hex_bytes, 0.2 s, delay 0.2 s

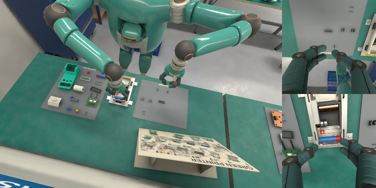R -75 687 343, 0 100 7, 97 2 -25, 50, tips 0 -34 146, 12 33 146, -12 34 147. L 188 593 373, 0 100 0, -98 0 20, 12, tips 0 15 146, 12 -14 147, -12 -14 147. Base. Camera 761, 7 89 46, 100 -8 0

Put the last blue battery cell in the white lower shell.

8B87798077FC7E647A8DD800800800800800800800800800800800800800800800E78800800800800800800800800800800800800
